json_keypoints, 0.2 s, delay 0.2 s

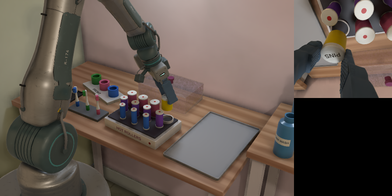R 556 1 142, 32 -18 -93, 50 87 0, 38. Base. Camera -367 -624 780, 68 53 -51, 60 -80 -2
{"arm": {"points": [517.7, 23.0, 253.6, 541.2, -23.7, 141.8, 569.9, 26.3, 141.8]}, "base": [0.0, 0.0, 0.000]}

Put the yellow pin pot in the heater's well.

{"arm": {"points": [517.3, 21.6, 217.4, 543.3, -20.2, 105.3, 567.2, 21.3, 105.6]}, "base": [0.0, 0.1, 0.000]}
